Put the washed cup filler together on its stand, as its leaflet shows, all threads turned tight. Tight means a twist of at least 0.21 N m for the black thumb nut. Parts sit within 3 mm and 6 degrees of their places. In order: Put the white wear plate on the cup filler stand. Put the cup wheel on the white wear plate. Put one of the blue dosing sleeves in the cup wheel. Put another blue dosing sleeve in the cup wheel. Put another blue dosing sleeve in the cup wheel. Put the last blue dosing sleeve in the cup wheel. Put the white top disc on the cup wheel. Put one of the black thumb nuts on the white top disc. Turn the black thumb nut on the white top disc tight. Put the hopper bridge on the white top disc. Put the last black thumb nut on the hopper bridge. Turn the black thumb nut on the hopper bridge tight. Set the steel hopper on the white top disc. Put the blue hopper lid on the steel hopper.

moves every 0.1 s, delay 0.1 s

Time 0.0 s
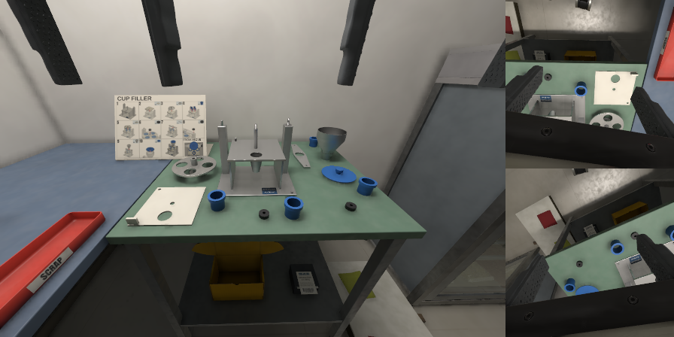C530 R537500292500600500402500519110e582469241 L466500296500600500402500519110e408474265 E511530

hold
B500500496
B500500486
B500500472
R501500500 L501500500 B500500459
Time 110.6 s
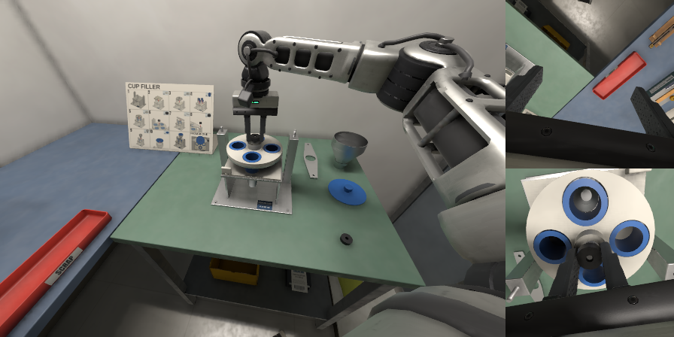C540 R501561358500600500401500514027e564512322 L434496269500600500407500463110e401470211 E478540

R500500500500556500500e500493498
R500500500500556500500
R500500500500555500500
R500500500500555500500
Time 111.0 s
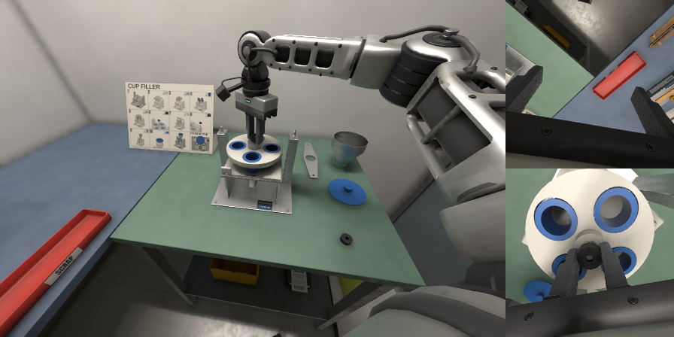C540 R501561358500600500442500582027e563510321 L434496269500600500407500463110e401470211 E478540

R500500500500555500500
R500500500500556500500
R500500500500556500500e500493498
R500500500500555500500
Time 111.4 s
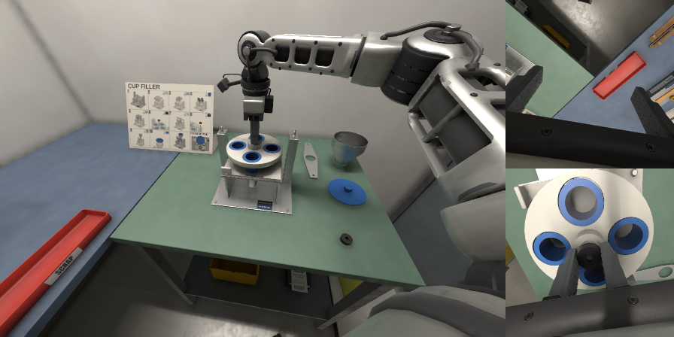C540 R501561358500600500520500598027e563509321 L434496269500600500407500463110e401470211 E478540

R500500500500555500500
R500500500500555500500
R500500500500556500500
R500500500500556500500e499493497
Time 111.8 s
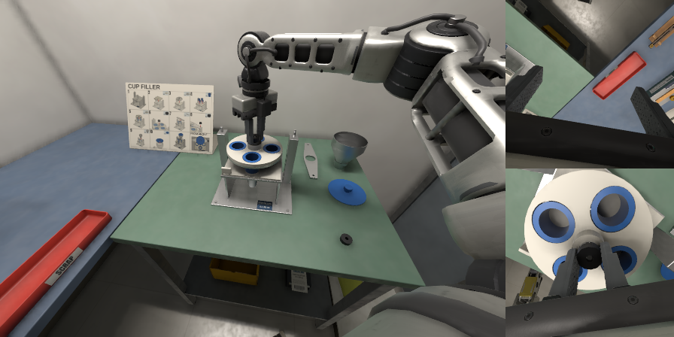C540 R501561358500600500585500553027e563507321 L434496269500600500407500463110e401470211 E478540

R500500500500555500500
R500500500500555500500
R500500500500555500500
R500500500500556500500
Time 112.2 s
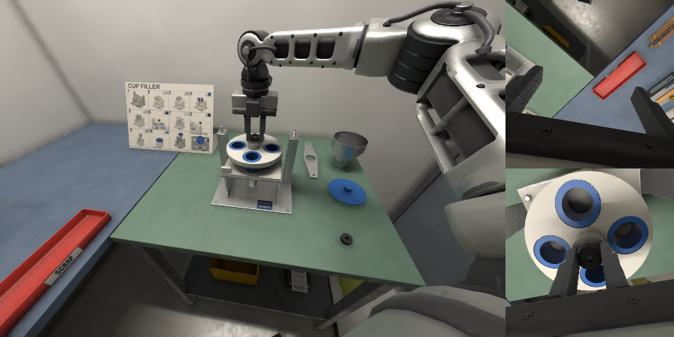C540 R501561358500600500597500474027e562504320 L434495269500600500407500463110e401470211 E478540

R500500500500556500500e499491497
R500500500500555500500
R500500500500555500500
R500500500500555500500
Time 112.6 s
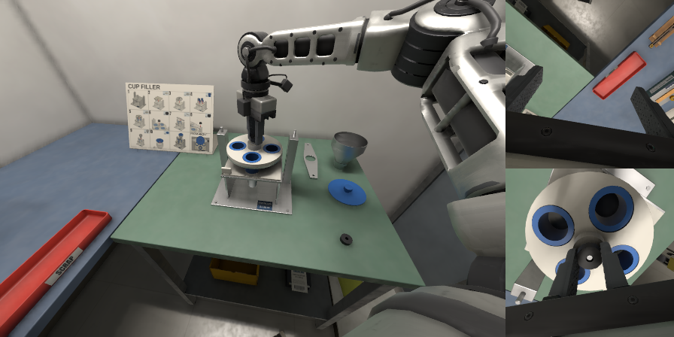C540 R501561358500600500547500412027e562501319 L434496269500600500407500463110e401470211 E478540

R500500500500555500500
R500500500500552500511
R500500500500533500500
R500500500500512500500
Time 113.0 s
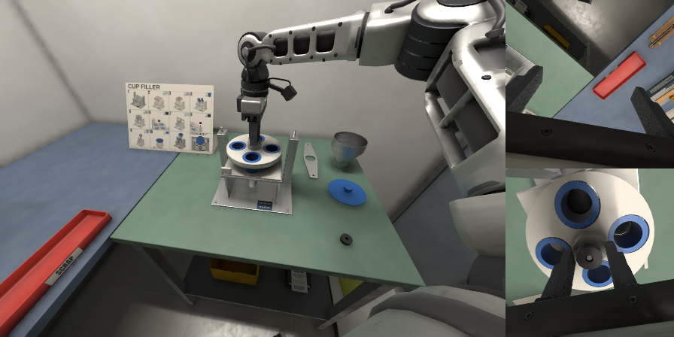C540 R501561358500600500474500404038e561499318 L434496269500600500407500463110e401470211 E478540

R500500500500502500500
hold
hold
R500500500500477500500e501500499
R500500500500454500500
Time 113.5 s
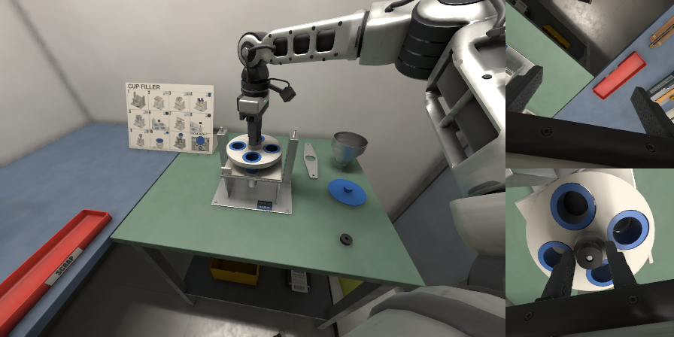C540 R501561358500600500469500405038e561498318 L434496269500600500407500463110e401470211 E478540

R500500500500445500500
R501500500500445500500
R500500500500445500500
R500500500500445500500
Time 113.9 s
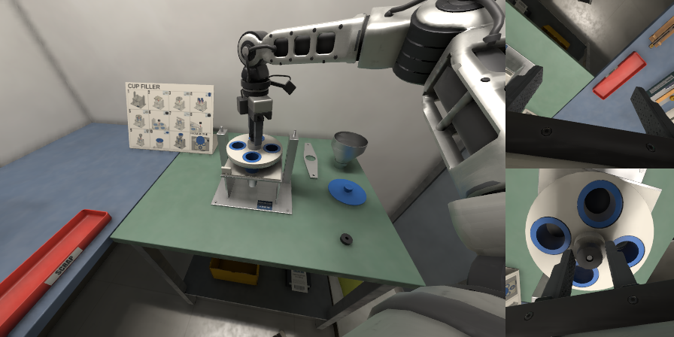C540 R501561358500600500541500409038e562501318 L434496269500600500407500463110e401470211 E478540

R500501500500445500500
R500500500500444500500e502504501
R500500500500444500500
R500500500500445500500
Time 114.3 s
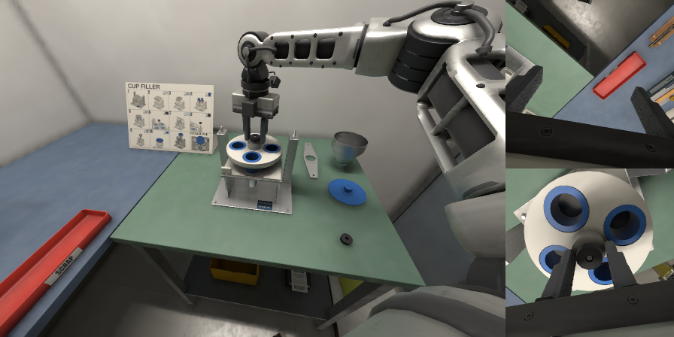C540 R501561358500600500594500467038e562504320 L434496269500600500407500463110e401470211 E478540

R500501500500445500500
R500500500500445500500
R500500500500445501500
R500500500500444501500e501503501
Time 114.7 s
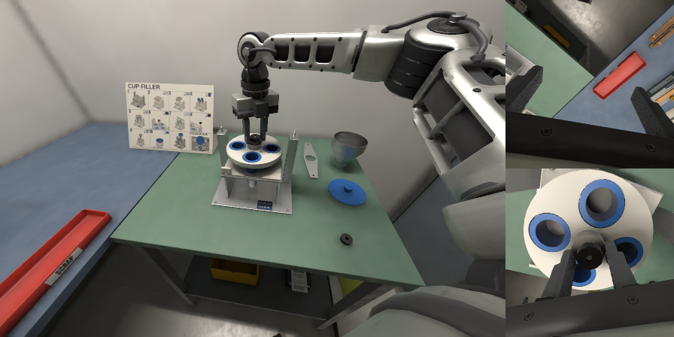C540 R501561358500600500589500546038e563506320 L434496269500600500407500463110e401470211 E478540

R500500500500444500500
R500499500501445500500
R500500500500445500500
R500501500500445500500
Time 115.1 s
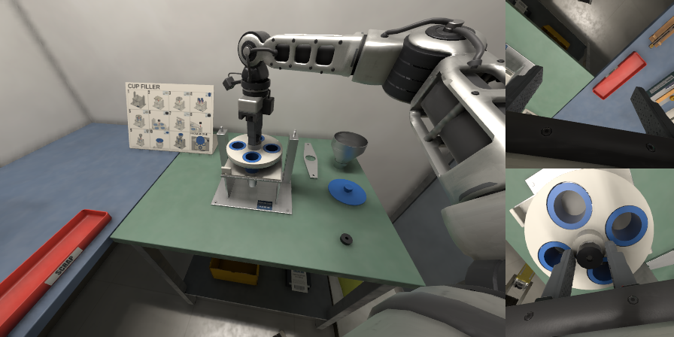C540 R501561358500600500527500596038e563508321 L434496269500600500407500463110e401470211 E478540

R500501500500445500500
R500500500500444500500e501502500
R500500500500444500500
R500500500500445500500
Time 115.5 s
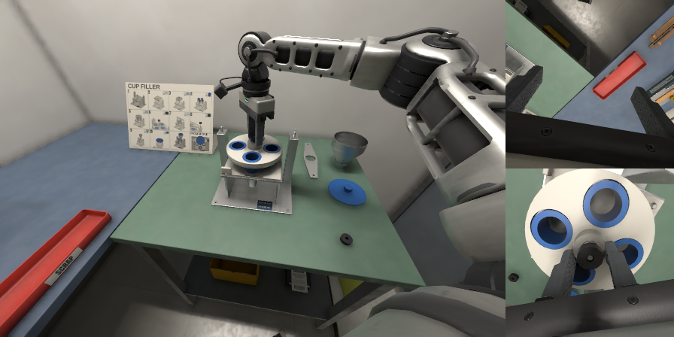C540 R501561358500600500448500585038e564510321 L434496269500600500407500463110e401470211 E478540

R500500500500445500500
R500500500500445500500
R500500500500445500500
R500500500500448500500e500501500
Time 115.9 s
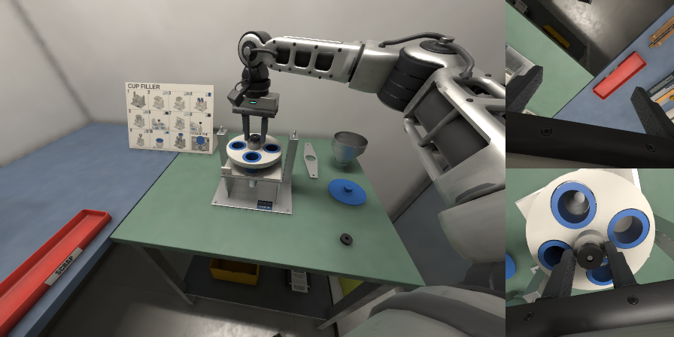C540 R501561358500600500402500521038e564512322 L434496269500600500407500463110e401470211 E478540

R500500501500467500500
R500500500500488500500
R500500500500498500500
R500500500500500500484
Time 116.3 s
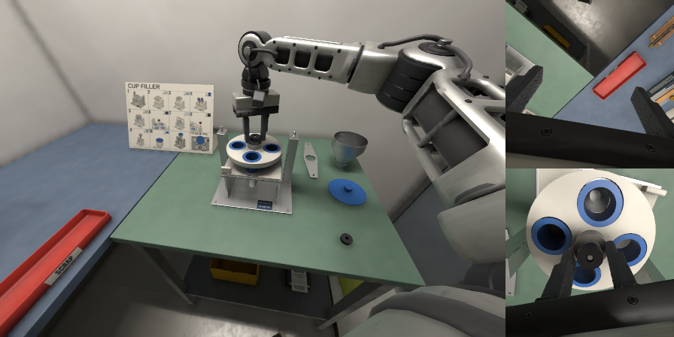C540 R501561358500600500404500472038e564513322 L434495269500600500407500463110e401470211 E478540

hold
hold
hold
R500500500500504500492
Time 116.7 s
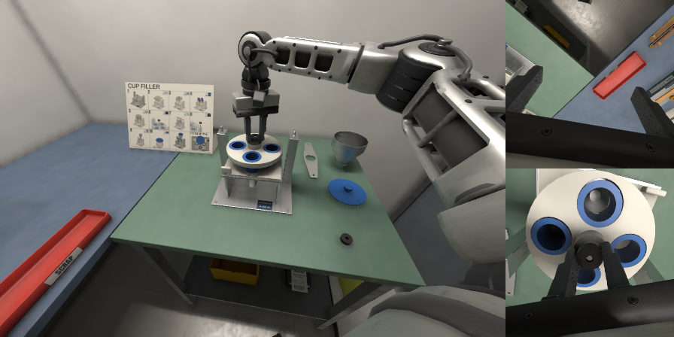C540 R501561358500600500404500471029e564513322 L434495269500600500407500463110e401470211 E478540

R500500500500523500500
R500500500500543500500
R500500500500553500500
R500500500500555500500
